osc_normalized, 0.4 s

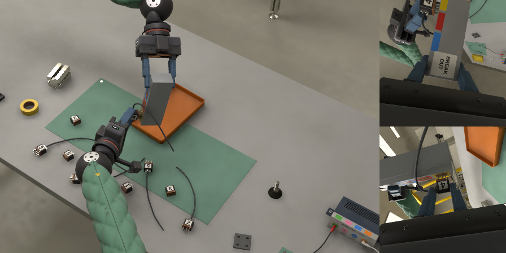R 602 287 217, 43 89 -13, -22 -3 -97, 30. L 686 315 310, -2 -84 -55, 96 13 -23, 56. Camera 624 -782 1411, 9 65 -76, 99 -10 3

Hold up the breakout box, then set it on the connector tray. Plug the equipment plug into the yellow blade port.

[0.013, 0.002, -0.004, 0.000, 0.000, 0.000, 1.00, -0.006, 0.002, 0.001, -0.007, 0.021, 0.001, 0.17]
